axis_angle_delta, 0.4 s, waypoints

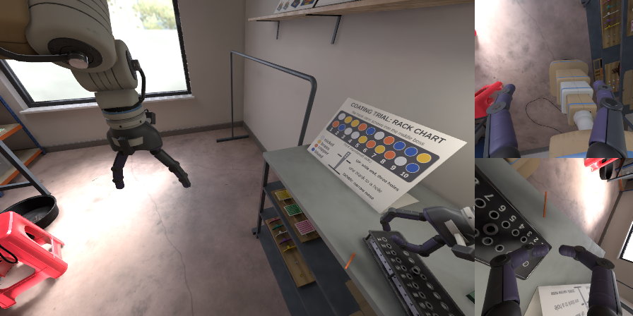R 347 -400 907, 32 52 -79, 58 55 60, 14, tips 0 -16 130, 0 15 131. L 400 177 1058, 0 0 -100, 0 -100 0, 126, tips 0 75 146, 0 -74 147. Base. Head -2 36. Camera 112 -5 1335, 81 -2 -59, -3 -100 0

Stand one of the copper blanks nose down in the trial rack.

right position: -0.2 1.7 -0.9; rotation: -0.45 -0.34 0.83 48.5; gripper: 1.4; index: 0.0 -0.1 0.0
left position: 0.0 0.0 0.0; rotation: -0.02 -1.00 -0.04 0.1
base: 0.0 0.0 0.0
